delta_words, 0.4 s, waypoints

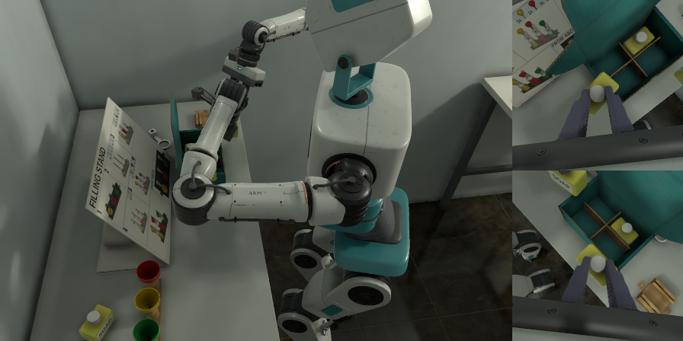R -78 879 1111, -30 90 -33, -74 1 68, 27. L -139 874 908, -31 94 12, 38 1 92, 27. Base. Camera 1041, 0 71 70, 100 0 0

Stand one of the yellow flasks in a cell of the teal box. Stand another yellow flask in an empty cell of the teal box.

R right 7 down 2 away 35 cw 1 close 6 L right 4 down 13 away 78 tipaway 1 cw 10 close 6 B500500500
